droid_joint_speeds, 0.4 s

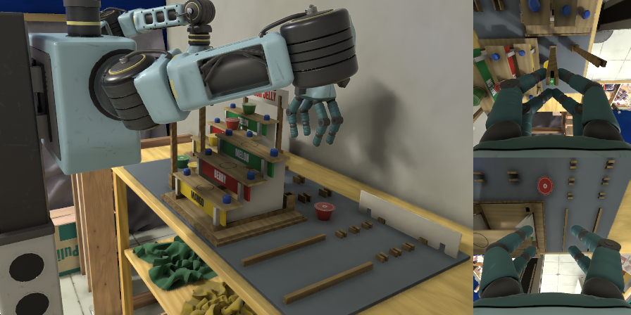R joints 116 51 -104 103 -73 92 -38, 464 -210 240, 0 0 -100, -1 -100 0, 55, tips 19 -36 131, 19 35 131, -19 35 131, -19 -35 131. L joints 114 54 -93 116 -70 98 -120, 403 189 270, 0 0 -100, -100 4 0, 9, tips 18 13 130, 19 -13 131, -19 -5 130, -19 6 130. Torso joints 675. Base. Camera -164 -862 477, 53 79 -31, 84 -55 3

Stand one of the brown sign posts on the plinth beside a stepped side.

[0.00, 0.00, 0.00, 0.00, 0.00, 0.00, 0.00, 0.50, 0.000, 0.000, 0.000, 0.000, 0.000, 0.000, 0.000, 0.000, 0.000, 0.000, 0.000, 0.000, -0.01, -0.50, -0.02, -0.86, -0.06, 0.09, -0.33, 1.00, 0.000, 0.000, 0.000, 0.000, 0.000, 0.000, 0.000, 0.000, 0.000, 0.000, 0.000, 0.000, 0.001, 0.000, 0.000, 0.000]
